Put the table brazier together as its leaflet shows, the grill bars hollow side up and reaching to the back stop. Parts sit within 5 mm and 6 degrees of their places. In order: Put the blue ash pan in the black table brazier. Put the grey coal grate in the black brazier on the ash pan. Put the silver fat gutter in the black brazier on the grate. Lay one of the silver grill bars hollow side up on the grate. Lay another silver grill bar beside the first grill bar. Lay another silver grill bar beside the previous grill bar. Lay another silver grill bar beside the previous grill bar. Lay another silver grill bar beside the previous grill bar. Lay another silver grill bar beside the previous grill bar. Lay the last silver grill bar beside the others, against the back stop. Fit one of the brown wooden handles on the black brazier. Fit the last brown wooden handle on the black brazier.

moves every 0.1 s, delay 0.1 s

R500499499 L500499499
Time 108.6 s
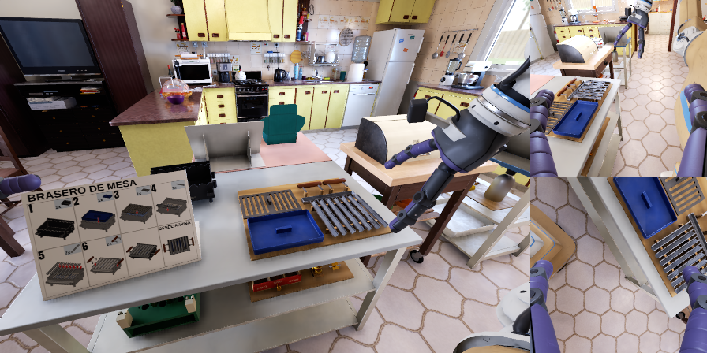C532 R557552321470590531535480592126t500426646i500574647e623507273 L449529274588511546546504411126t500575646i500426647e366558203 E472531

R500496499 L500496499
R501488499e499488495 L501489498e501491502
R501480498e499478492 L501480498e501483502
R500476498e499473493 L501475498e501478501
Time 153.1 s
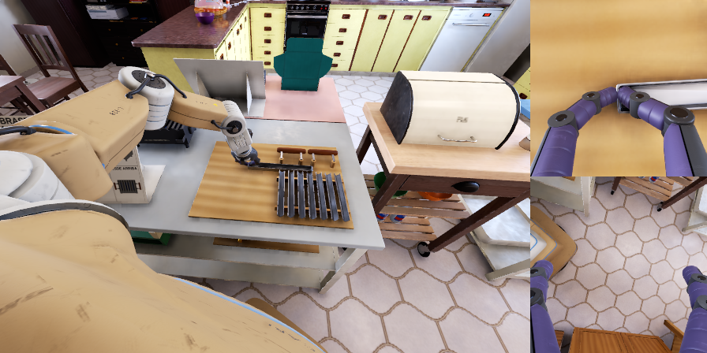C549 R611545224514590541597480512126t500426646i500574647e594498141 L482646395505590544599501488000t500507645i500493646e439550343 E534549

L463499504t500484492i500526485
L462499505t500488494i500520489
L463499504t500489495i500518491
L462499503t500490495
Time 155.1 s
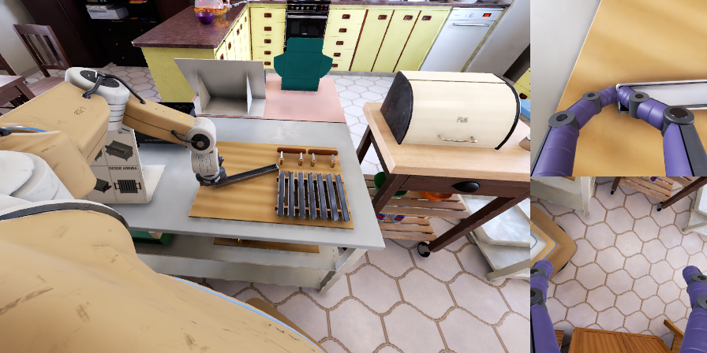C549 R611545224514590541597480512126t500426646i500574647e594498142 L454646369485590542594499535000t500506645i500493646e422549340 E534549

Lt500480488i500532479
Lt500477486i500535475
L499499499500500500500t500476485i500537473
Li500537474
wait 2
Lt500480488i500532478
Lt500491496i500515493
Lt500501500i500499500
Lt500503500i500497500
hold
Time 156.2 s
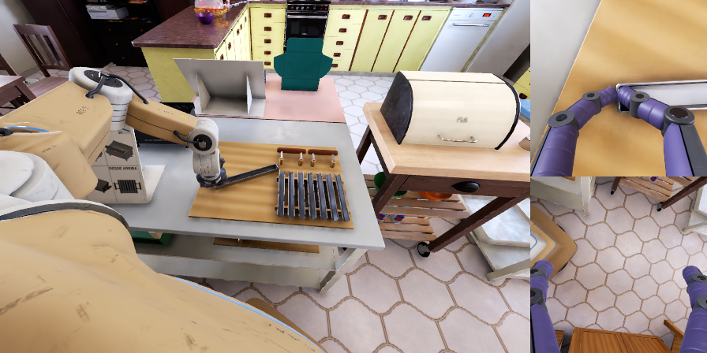C549 R611545224514590541597480512126t500426646i500574647e594498142 L453646368485590541593500536000t500507645i500492646e422549340 E534549

hold
L500498500t500501500
L500493500
L500486499
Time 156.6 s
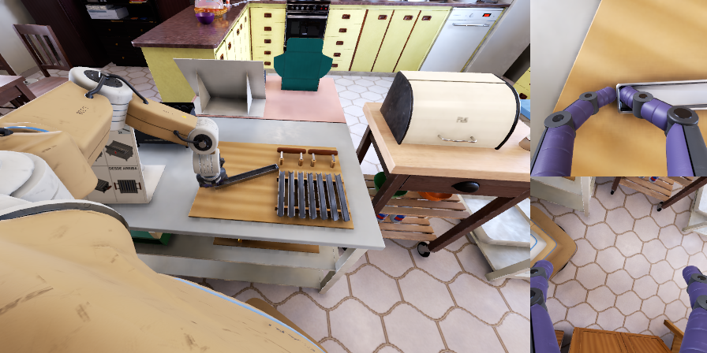C549 R611545224514590541597480512126t500426646i500574647e594498142 L454645368484590541593500536003t500509645i500490646e422548340 E534549

L502476499500498499500
L504468500500495498500i500499500
L507474502499490496500t500502501
L510485503499486493500i500498500
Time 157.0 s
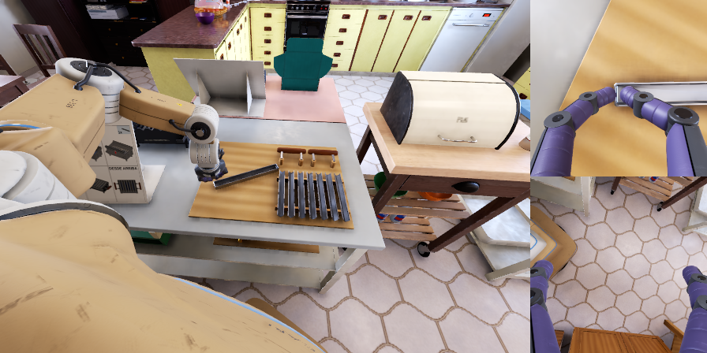C549 R611545224514590541597480512126t500426646i500574647e594498142 L455636369485590540592497540003t500510645i500490646e421545340 E534549

L513495503499483492500t500502501
L513498503499482492500
L513499503499482492500
L512499503499483492500
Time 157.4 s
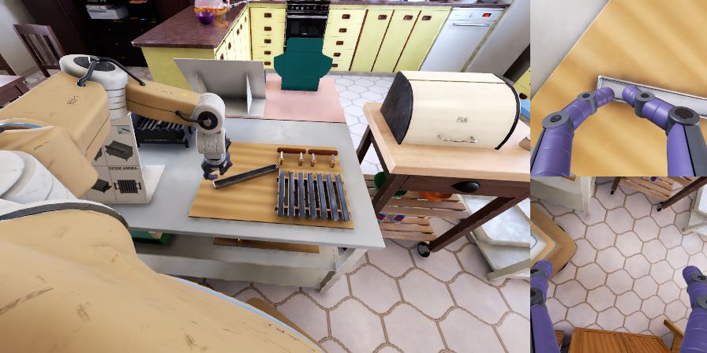C549 R611545224514590541597480512126t500426646i500574647e594498142 L461635370486593534576488563007t500512646i500488646e424544341 E534549

L512499502498483492500
L512500502498482492500t500501500
L512500503498482493500
L513499503499483493500
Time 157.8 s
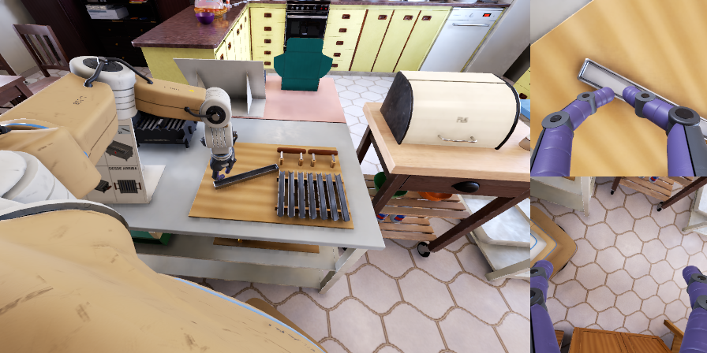C549 R611545224514590541597480512126t500426646i500574647e594498142 L465635371488595529559483579007t500512646i500488646e427544341 E534549

L513499503499483493500
L512500502498482494500
L512501502498482494500e516496503
L513501503498482494500e516493503
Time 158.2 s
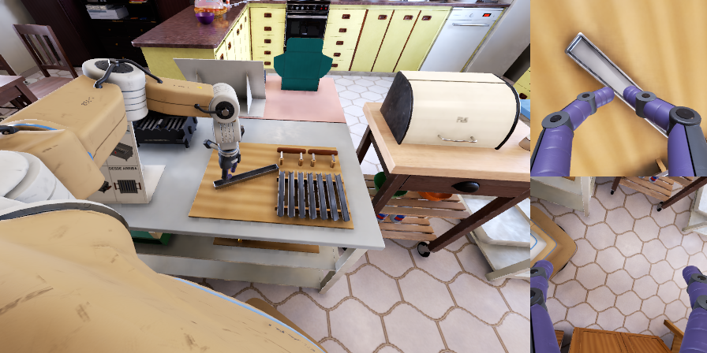C549 R611545224514590541597480512126t500426646i500574647e594498142 L472636372490597523532481593008t500513646i500488646e433545343 E534549

L513500503498482494500
L512500503498481495500
L512500503498482495500
L513501503497481495500
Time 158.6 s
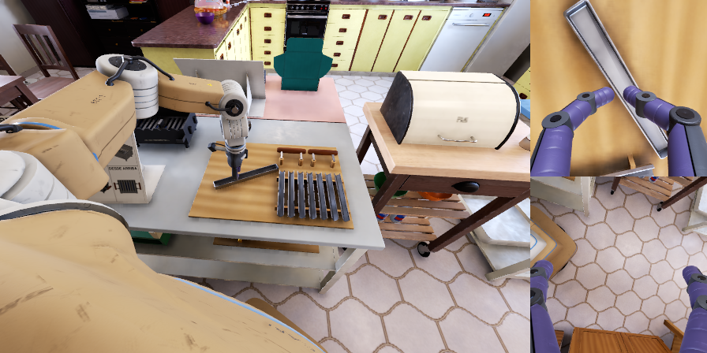C549 R611545224514590541597480512126t500426646i500574647e594498141 L477636374492598518505482598008t500513646i500488646e438545343 E534549

L512501503497481495500
L512501502498481495500
L511501502498483496500
L510502502498485497500
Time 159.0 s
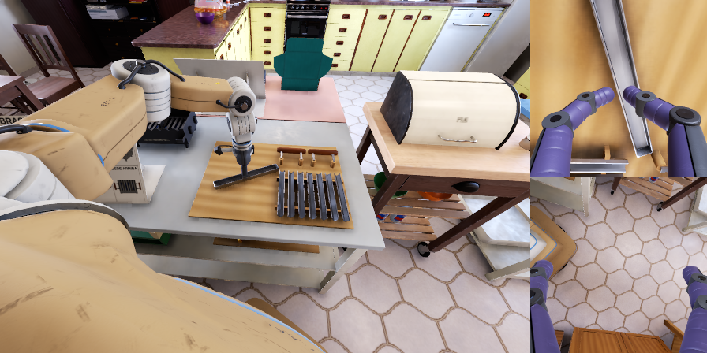C549 R611545224514590541597480512126t500426646i500574647e594498141 L482637375495599513480486597008t500513646i500488646e442546343 E534549

L508501502498488497500
L506500501499492498500
L502499500500496499500
hold
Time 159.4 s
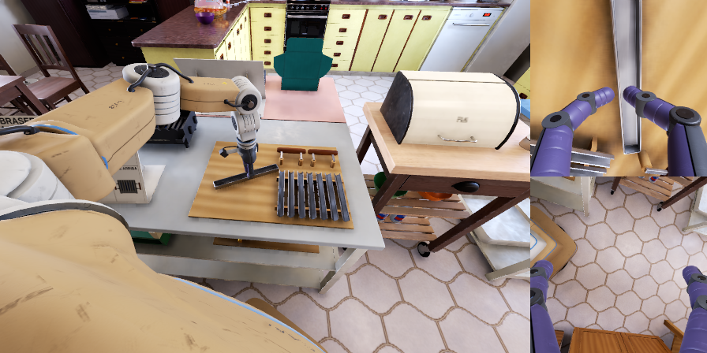C549 R611545224514590541597480512126t500426646i500574647e594498141 L485638376496599510466489593008t500513646i500488646e447548343 E534549

hold
L499504500500499500500
L499509501
L498513501500499499500
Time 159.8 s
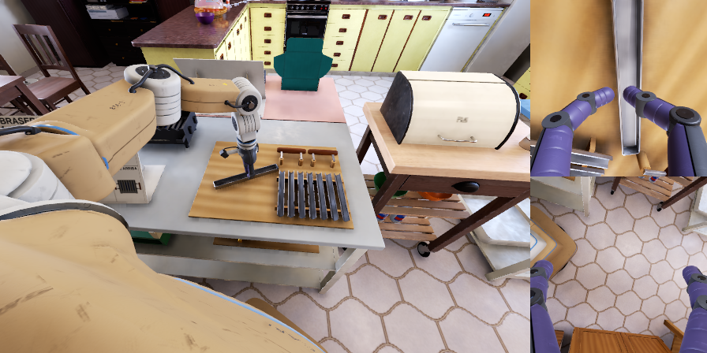C549 R611545224514590541597480512126t500426646i500574647e594498141 L485639376496599510464489593008t500513646i500488646e447548343 E534549

L498514501500499499500
L498513501
L500510500
L500505499
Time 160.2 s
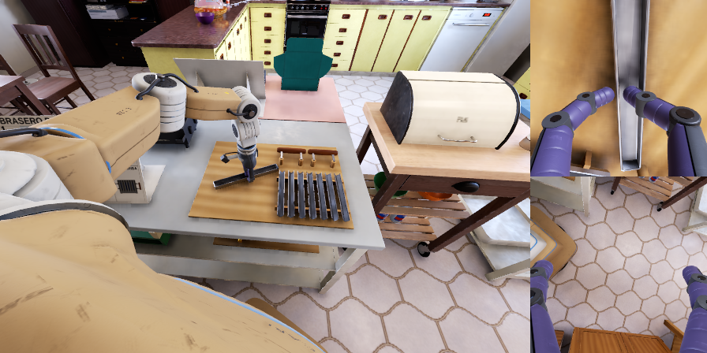C549 R611545224514590541597480512126t500426646i500574647e594498141 L485645377496599509463490592008t500513646i500488646e448552342 E534549

hold
hold
Lt500496500i500504500
hold
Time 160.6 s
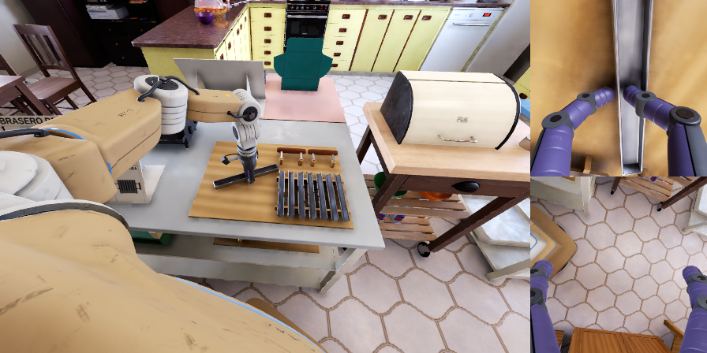C549 R611545224514590541597480512126t500426646i500574647e594498141 L485646377496599510463490592008t500513646i500488646e449553342 E534549

L499499500t500496500
Lt500496500i500504500
Lt500496500i500499500
Lt500496498i500508497
Lt500486492i500523487
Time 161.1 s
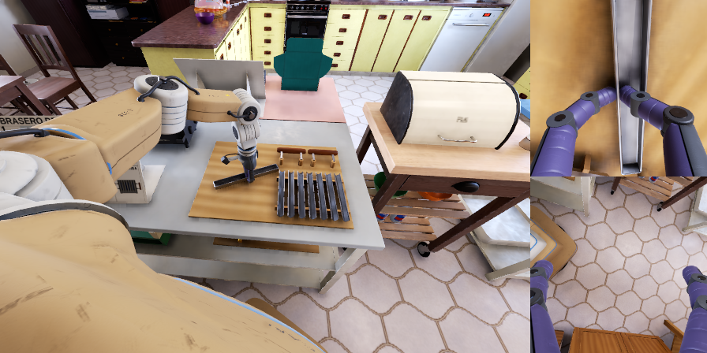C549 R611545224514590541597480512126t500426646i500574647e594498142 L485646377496599510463490592001t500508646i500490647e449553342 E534549

Lt500477485i500536476
Lt500475484i500537474
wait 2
L499491499
L499482499
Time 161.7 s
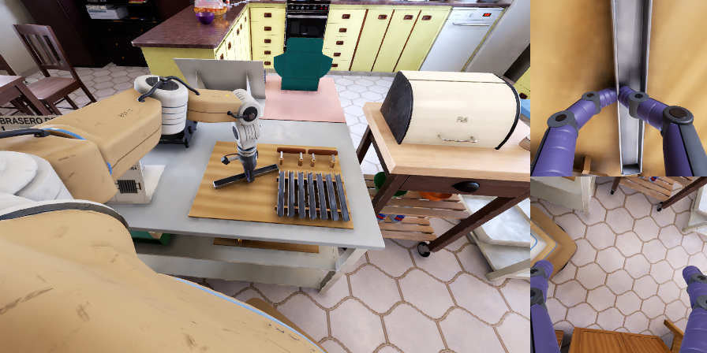C549 R611545224514590541597480512126t500426646i500574647e594498141 L485646377496599510463490592000t500506645i500493645e448552342 E534549

L499473499
L498467499
L490463500e490473504
L480460502501500500500e480464502
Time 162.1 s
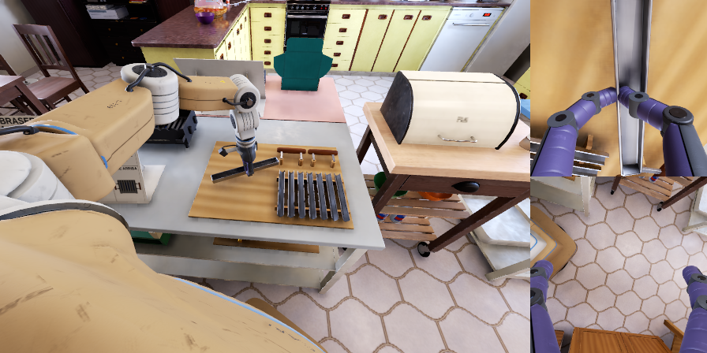C549 R611545224514590541597480512126t500426646i500574647e594498141 L484635377497599510463490592000t500506645i500493645e446548343 E534549

L467462504501501501500e473463499
L460464505501502501500e467465496
L459469504e468474494
L464471504500501500500
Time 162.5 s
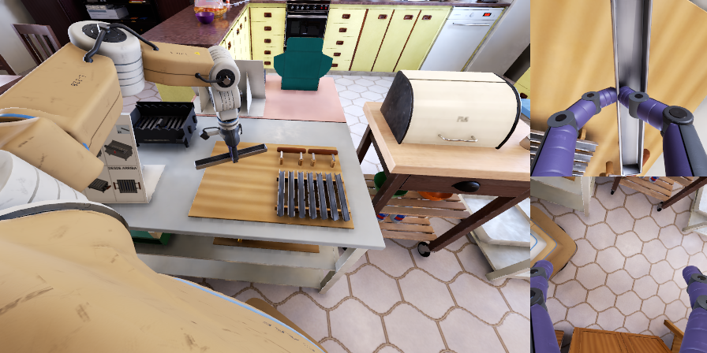C549 R611544224514590541597480512126t500426646i500574647e594498141 L471620379496599512465487593000t500506645i500493645e435532343 E534549

L474478503500501500500
L482485502500501501500e490489496
L491491500e498491498
Le501494499
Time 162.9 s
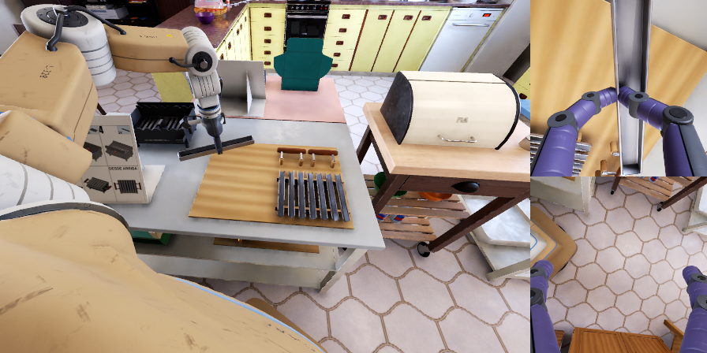C549 R611545224514590541597480512126t500426646i500574647e594498141 L461613380496599512466487593000t500506645i500493645e425527340 E534549

hold
hold
hold
B496505496
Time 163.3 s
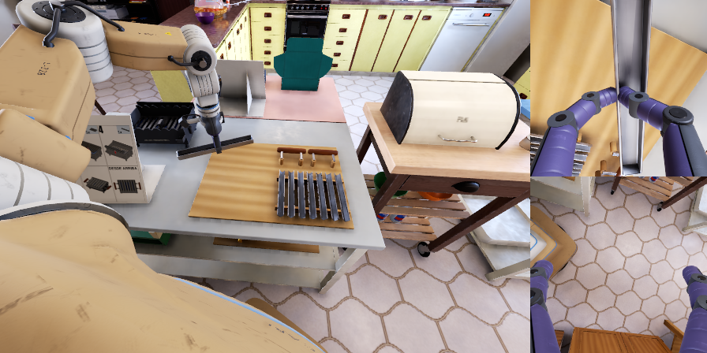C549 R611545224514590541597480512126t500426646i500574647e594498141 L461612380496599512466487593000t500506645i500493645e425525340 E534549

B490512488
B482521480
B476529473
B470537466
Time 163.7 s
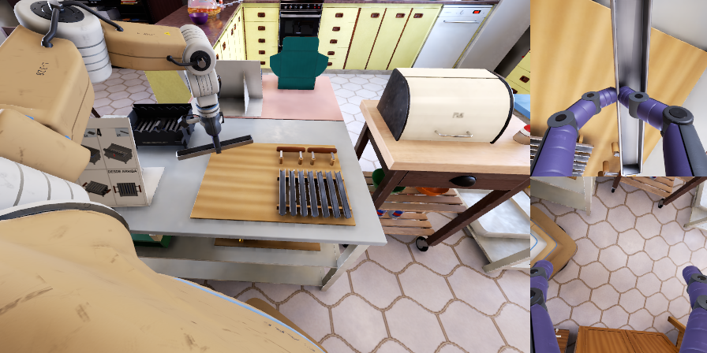C549 R610545224514590541597480512126t500426646i500574647e592498141 L460612380496599512466487593000t500506645i500493645e423525340 E534549

B467541462
B465544460
B464545458
L499499500 B465544460
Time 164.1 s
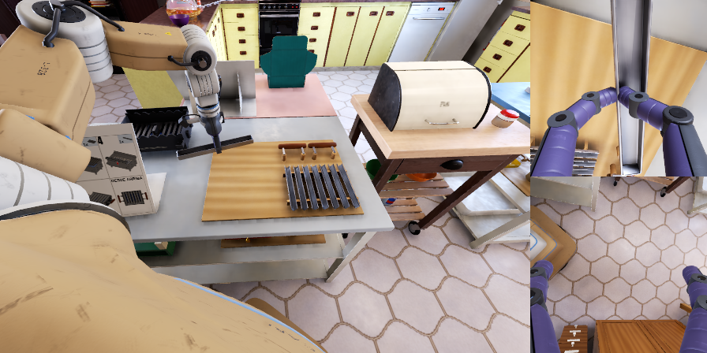C549 R611545224514590541597480512126t500426646i500574647e594498142 L461612380496599512466487593000t500506645i500493645e425525340 E534549

B469540464
B473534469
B479525476
B485518483
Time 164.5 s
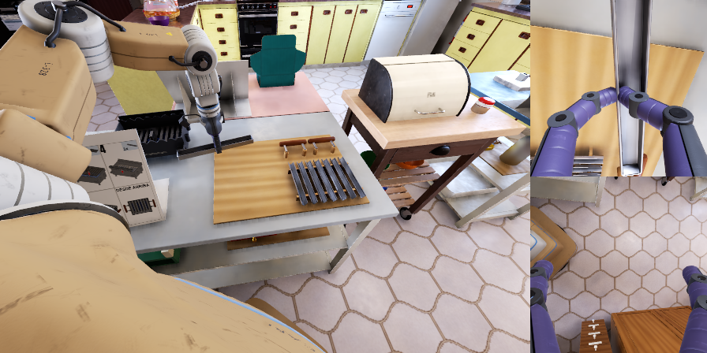C549 R611545224514590541597479512126t500426646i500574647e598498143 L461613381496599512466488593000t500506645i500493645e427526340 E534549

B493508492
hold
hold
hold
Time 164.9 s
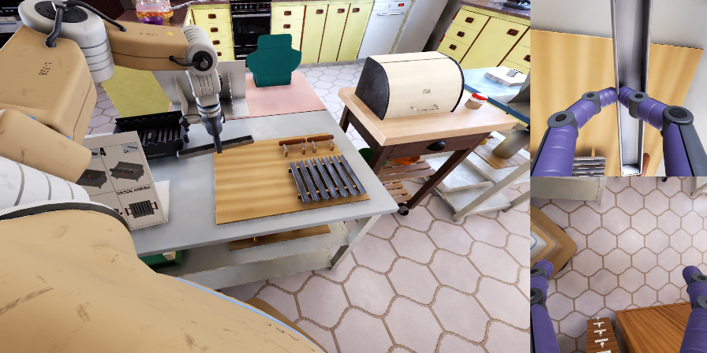C549 R611545224514590541597480512126t500426646i500574647e595498142 L461613380496599512466487593000t500506645i500493645e426525340 E534549

hold
hold
hold
hold
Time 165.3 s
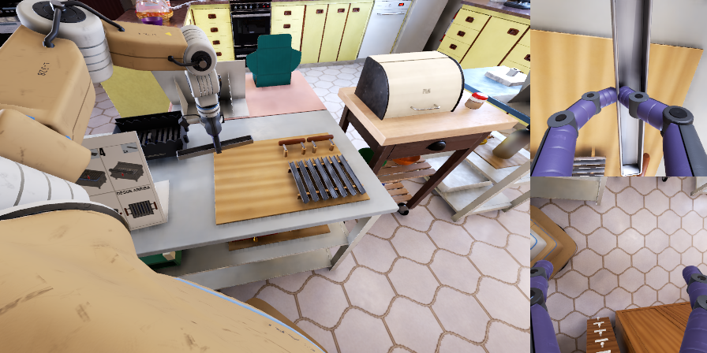C549 R611545224514590541597479512126t500426646i500574647e594498141 L461613380496599512466487593000t500506645i500493645e425526340 E534549

L494497503
L487497508
L478496515501501500500
L470495521
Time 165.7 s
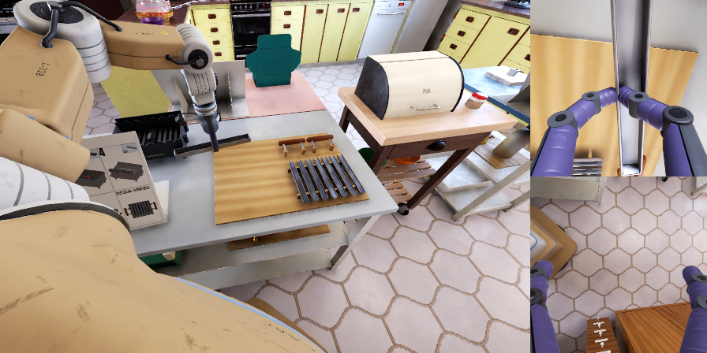C549 R611545224514590541597480512126t500426646i500574647e594498141 L456612384496599512467487593000t500506645i500493645e423526339 E534549

L462494524502501500500
L457494525502501500500
L453494524502502500500
L451495521502502501500
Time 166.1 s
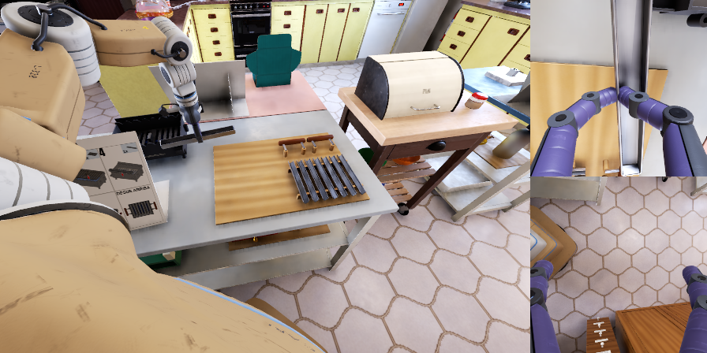C549 R611545224514590541597480512126t500426646i500574647e594498141 L441611393497599514468486594000t500506645i500493645e420526338 E534549

L448495518502502501500
L448496513502502501500
L448497506502502501500
L446498500503502501500
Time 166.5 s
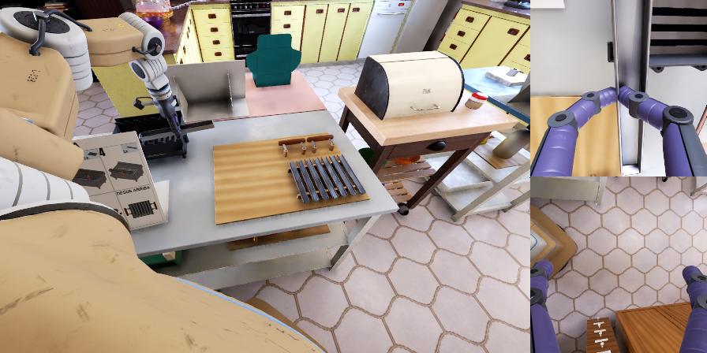C549 R611545224514590541597480512126t500426646i500574647e594498141 L420610400497599515471484594000t500506645i500493645e417528337 E534549

L447499492503502500500
L448500486502502500500e471510486
L455500482502502501500
L463501481
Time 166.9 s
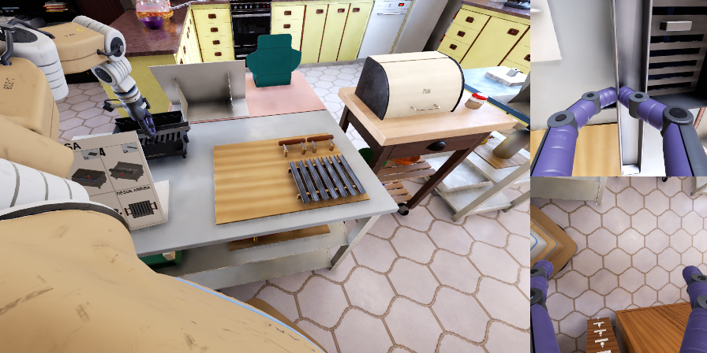C549 R611545224514590541597480512126t500426646i500574647e594498141 L399610397497598518474482595000t500506645i500493645e407531333 E534549

L474501483501501501500
L483501487
L492500493
hold
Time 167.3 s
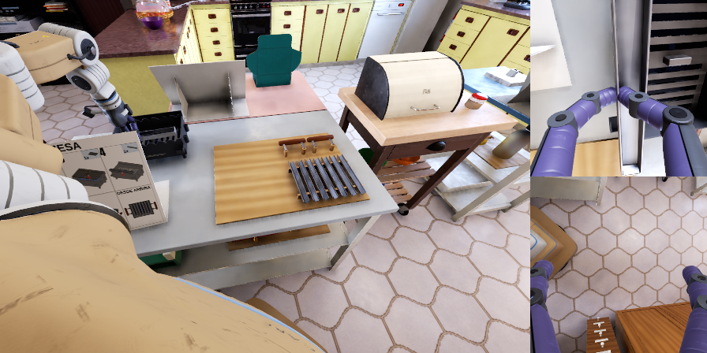C549 R611545224514590541597480512126t500426646i500574647e595498142 L388612392497598519475480595000t500506645i500493645e397534326 E534549

hold
hold
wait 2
L501497498
L502497497
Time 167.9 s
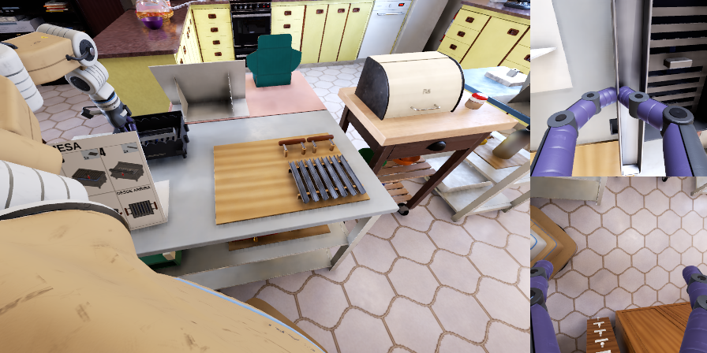C549 R611545224514590541597480512126t500426646i500574647e595498142 L388612392497598519475480595000t500506645i500493645e397534326 E534549

hold
hold
hold
L500504498
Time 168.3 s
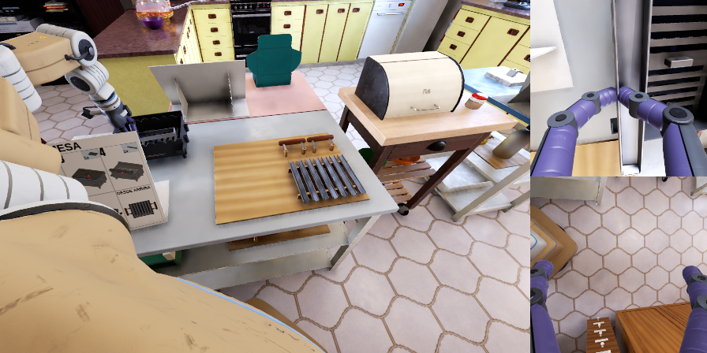C549 R611545224514590541597480512126t500426646i500574647e595498142 L389612391497598519475480595000t500506645i500493645e396534326 E534549

L500511498501500501500
L500519497501501502500
L500522498500501502500
L499522499500500501500
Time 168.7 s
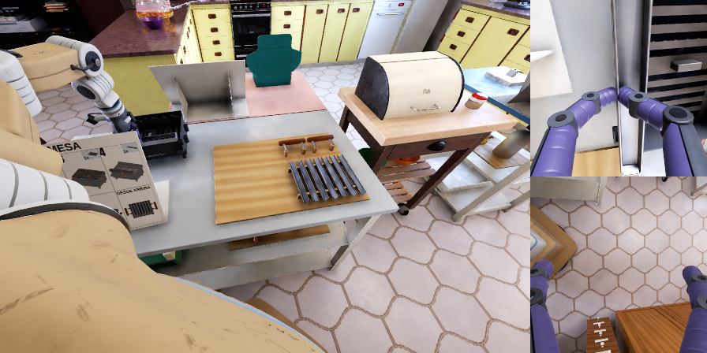C549 R611545224514590541597480512126t500426646i500574647e595498142 L388618391495598520476480595000t500506645i500493645e396535325 E534549

L500519500
L500515499
L500512499
L500510500
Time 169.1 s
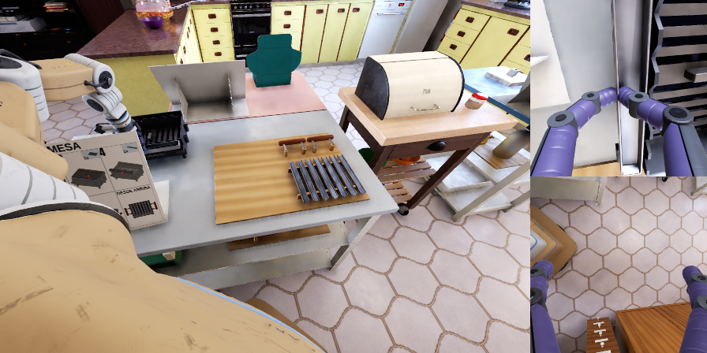C549 R611545224514590541597480512126t500426646i500574647e595498142 L388626391494598519476480595000t500506645i500493645e397538327 E534549

L500508500
L500505499
hold
hold
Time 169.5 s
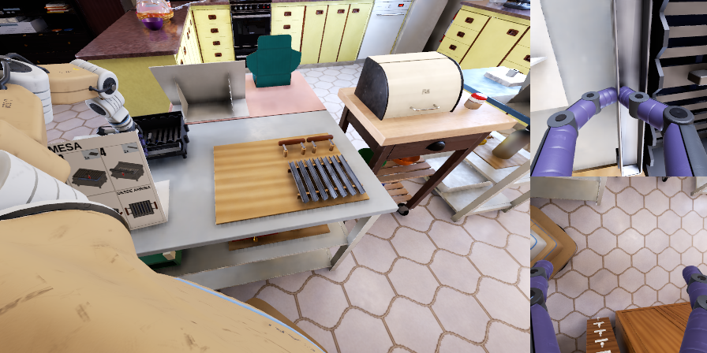C549 R611545224514590541597480512126t500426646i500574647e594498143 L388628392494598520476479595000t500506644i500493645e398539328 E534549

L499498499
L499491499
L500483500
L500475499
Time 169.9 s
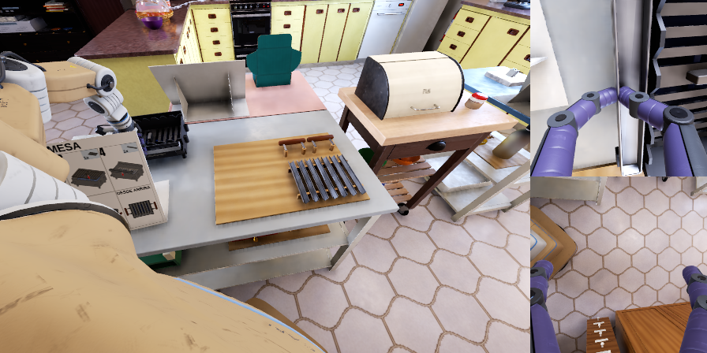C549 R611545224514590541597480512126t500426646i500574647e595498142 L388627392495598520476480595000t500506645i500493645e398539327 E534549

L501472497
L501473498
L501477499
L500481499
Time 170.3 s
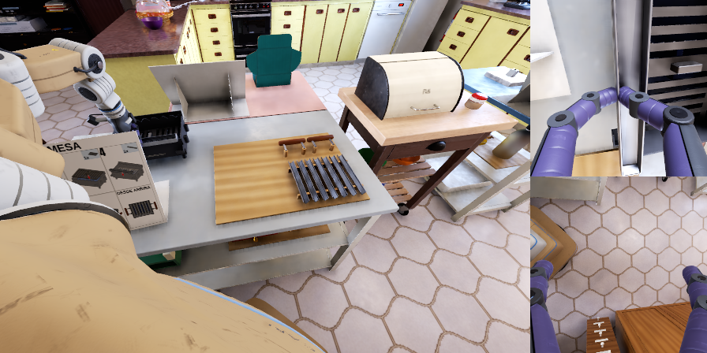C549 R611545224514590541597480512126t500426646i500574647e595498142 L388617392495598520476479595000t500506645i500493645e396536326 E534549

L500488499
hold
hold
hold
L502504498
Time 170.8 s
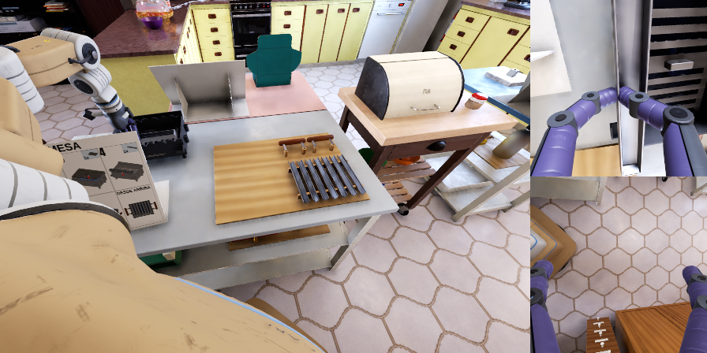C549 R611545224514590541597480512126t500426646i500574647e595498142 L388613392494598520476479595000t500506645i500493645e397534326 E534549

L503510497
L503516497500500501500
L503518498
L502516499500500500500
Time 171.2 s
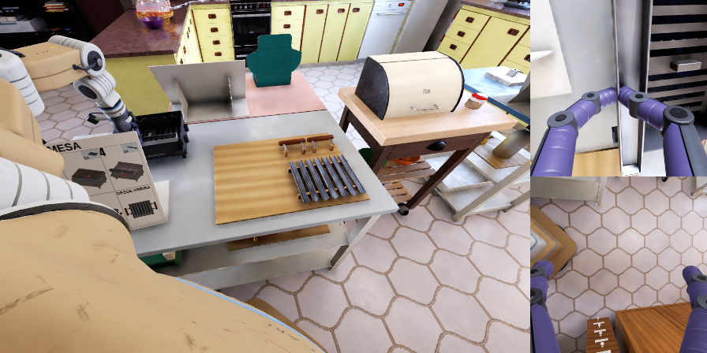C549 R611545224514590541597480512126t500426646i500574647e595498142 L389618391494598519476480595000t500506645i500493645e396536326 E534549

L501512500
L500510500
L500508500
L500505499
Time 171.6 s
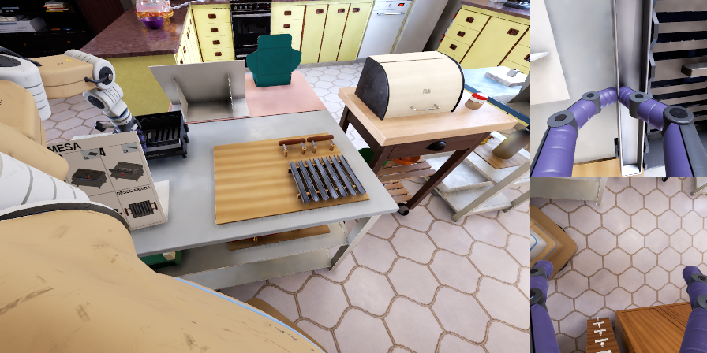C549 R611545224514590541597480512126t500426646i500574647e595498142 L389625392494598519476480595000t500506645i500493645e398538327 E534549

hold
hold
hold
L500498500
